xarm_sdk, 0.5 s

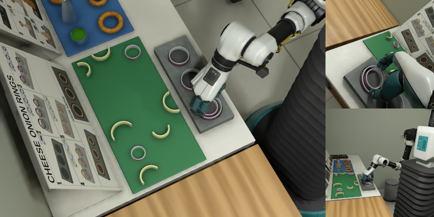R 375 -253 850, 0 0 -100, 99 12 0, 60, tips 15 10 124, 24 85 126, 7 84 125, -10 43 56, -22 42 51. Base. Camera 863 93 2065, -28 -31 -91, -75 66 1
arm.set_servo_cartesian([375.3, -253.1, 849.5, 179.9, -0.2, 96.9])
arm.set_gripper_position(527)
arm.move_thumb(15.3, 9.7, 124.1)
arm.move_index(24.1, 84.5, 125.6)
arm.move_middle(6.6, 83.9, 125.3)
arm.move_ring(-10.2, 42.9, 55.7)
arm.move_little(-21.9, 41.6, 51.3)
base.move(0.0, 0.0, 0.0)

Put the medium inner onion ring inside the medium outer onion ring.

arm.set_servo_cartesian([376.9, -268.5, 870.2, 179.9, -0.3, 94.6])
arm.set_gripper_position(530)
arm.move_thumb(15.3, 9.1, 124.1)
arm.move_index(24.1, 85.1, 125.6)
arm.move_middle(6.6, 84.2, 125.3)
arm.move_ring(-10.1, 41.5, 63.4)
arm.move_little(-21.4, 39.3, 56.4)
base.move(0.1, 0.1, 0.0)
